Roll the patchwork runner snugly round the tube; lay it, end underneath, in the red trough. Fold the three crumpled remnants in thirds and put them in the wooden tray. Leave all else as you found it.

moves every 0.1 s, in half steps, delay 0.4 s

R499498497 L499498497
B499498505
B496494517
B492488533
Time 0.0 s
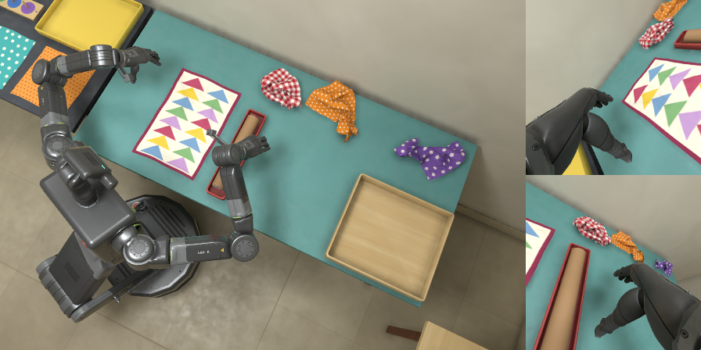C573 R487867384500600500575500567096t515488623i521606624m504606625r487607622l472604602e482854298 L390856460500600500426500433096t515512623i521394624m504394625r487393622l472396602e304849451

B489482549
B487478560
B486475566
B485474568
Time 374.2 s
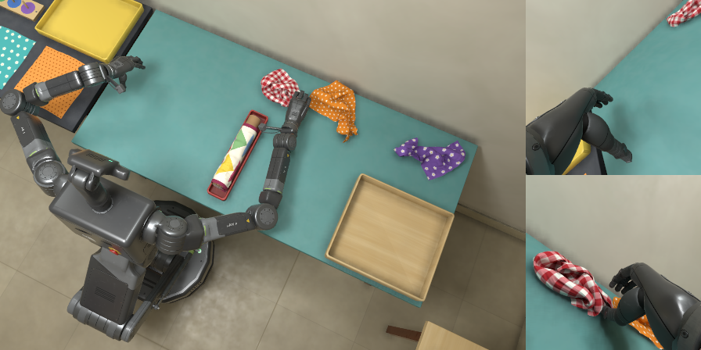C573 R535895448523572566525430567039t515520624i521573625m504573625r487574622l473576609e497875325 L373872462504600508443509418096t515512623i521394624m504393625r487393622l472396602e282848420

Rt500507500i500493500m500495500r500494500l500493500
Rt500510500i500496500m500495500r500494500l500490500
R497498496t500506500i500494500m500493500r500494500l500494500
Rt500508500i500491500m500490500r500494500l500495500
R499498497499500502500t500503500i500496500m500495500r500494499l500495500
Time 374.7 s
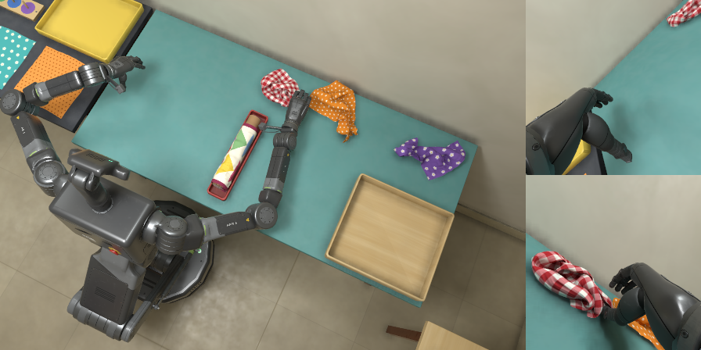C573 R535894449524571566524430567038t515520624i521573625m504573625r487573622l473576609e497875325 L373872462504600508443509418096t515512623i521394624m504393625r487393622l472396602e282848420

Rt500503500i500495500m500495500r500494499l500495500
R499498497t500504500i500495500m500495500r500494500l500494500
Rm500495500l500494500
Rt500504500i500495500m500495500r500495500l500494500
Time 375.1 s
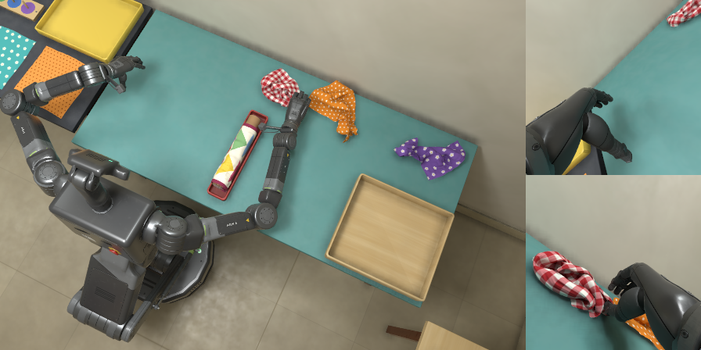C573 R535895448524571566524430567020t515529624i521565625m504564625r487565622l472567609e497875325 L373872462504600508443509418096t515512623i521394624m504393625r487393622l472396602e282848420

Rt500505500i500495500m500495500r500494500l500494500
Ri500495500m500495500r500494500l500494500
Rt500505500i500494500m500494500r500494500l500494500
Rt500505500i500494499m500494500r500495500l500495500
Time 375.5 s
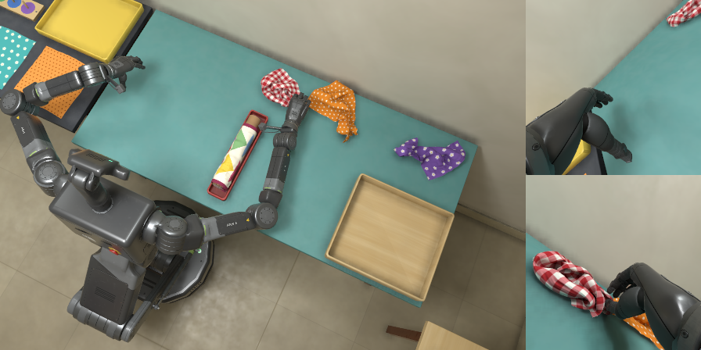C573 R535895448523572565525431568008t515534624i521558625m504557625r487557622l472559609e497875325 L373872462504600508443509418096t515512623i521394624m504393625r487393622l472396602e282848420

Rt500506500i500494499
Rt500508499
Rm500497498
Rt501512496i499493498m501495498
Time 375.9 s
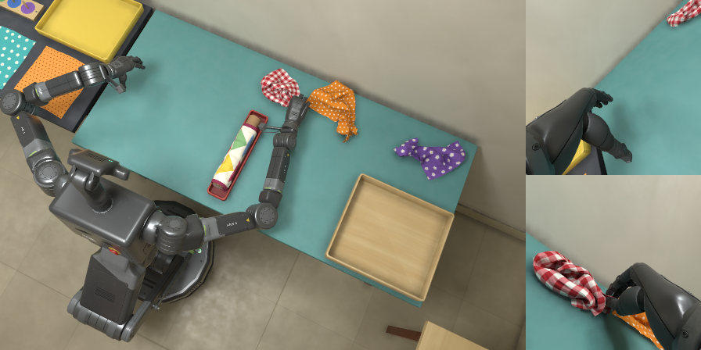C573 R535895448523572565525431568000t515539625i521553626m504551626r487550622l472552610e497875325 L373872462504600508443509418096t515512623i521394624m504393625r487393622l472396602e282848420

Rt501517494i498491497m501495497
hold
hold
hold
R498490499
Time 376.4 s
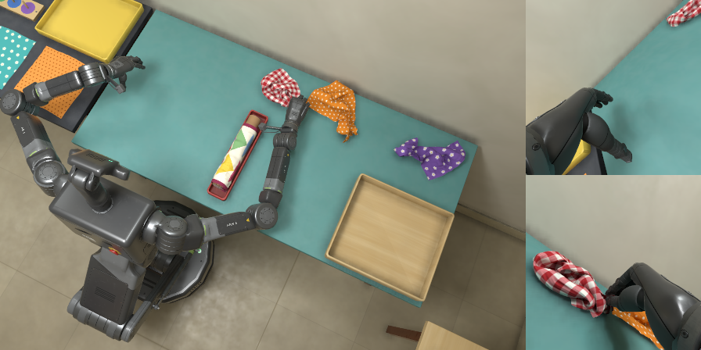C573 R535895448523572565525431568000t515539626i522551626m504548626r487547622l472549610e497875325 L373872462504600508443509418096t515512623i521394624m504393625r487393622l472396602e282848420

R497484501498500499500
R499474502
R499468502497500501500
R499462502e514466503
R496464503497500501500e512468502
R496462503
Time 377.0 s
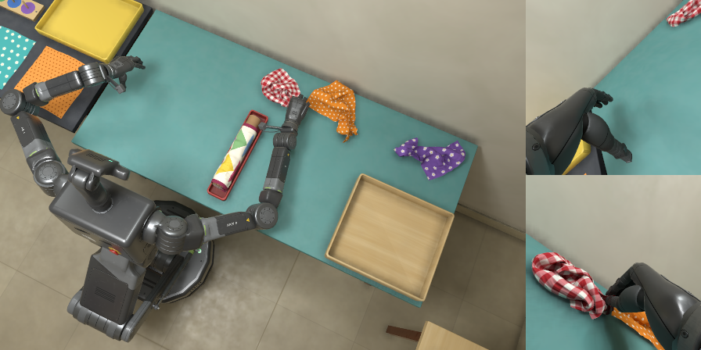C573 R535894448524572565525431568000t515539626i521551626m504548626r487547622l472549610e498874325 L373872462504600508443509418096t515512623i521394624m504393625r487393622l472396602e282848420

R495462504497500501500
R493458505
R487456507497498501500
R484452509497498501500
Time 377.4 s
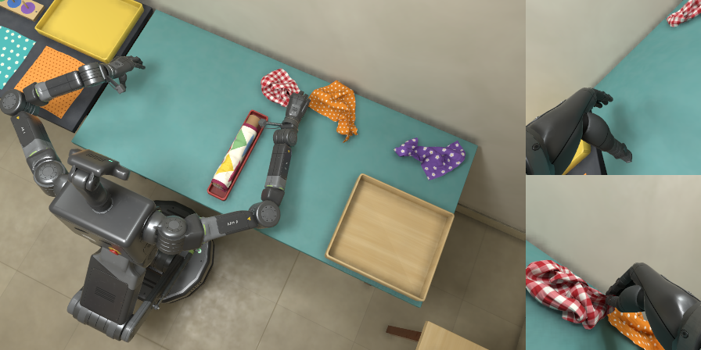C573 R535888449523573564525432569000t515539626i521551626m504548626r487547622l472549610e500869325 L373872462504600508443509418096t515512623i521394624m504393625r487393622l472396602e282848420

R483450511496498500500
R479450514
R477448513497498501500
R475448514496498503500
